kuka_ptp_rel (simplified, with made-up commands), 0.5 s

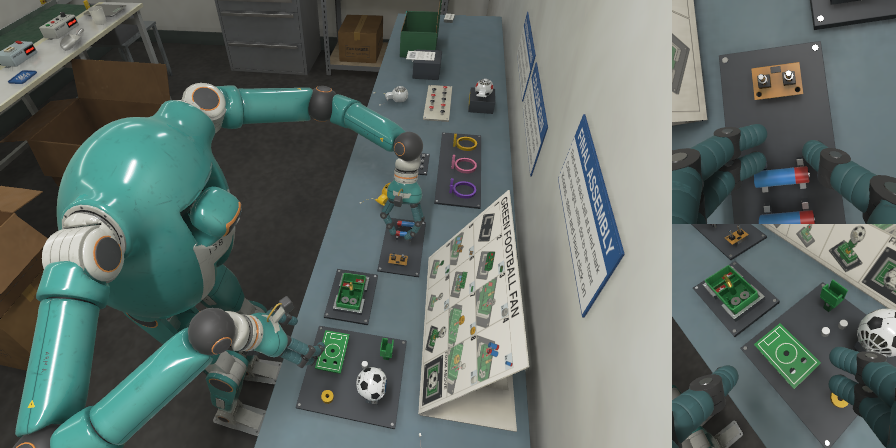R joints 24 71 -5 133 -100 67 -88, 408 -216 152, 41 50 -77, 77 -64 -1, 68, tips 0 -43 146, 12 42 146, -12 42 146. L joints 71 53 -54 78 -87 77 -156, 555 191 56, 2 -34 -94, -98 16 -8, 26, tips 0 23 146, 12 -21 147, -12 -21 147. Torso joints 470. Base. Camera 618 -634 936, -20 67 -72, 97 23 -6

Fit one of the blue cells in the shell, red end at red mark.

R: GRIP(68.3)
L: PTP_REL {A1 -1.53, A2 0.08, A3 -0.02, A4 -3.09, A5 0.28, A6 -0.77, A7 -4.55}
L: GRIP(57.7)
L: SET_thumb({thumb_x 0.0, thumb_y 5.2, thumb_z 0.0})
L: SET_index({index_x 0.0, index_y -4.9, index_z 0.0})
L: SET_middle({middle_x 0.0, middle_y -4.9, middle_z 0.0})
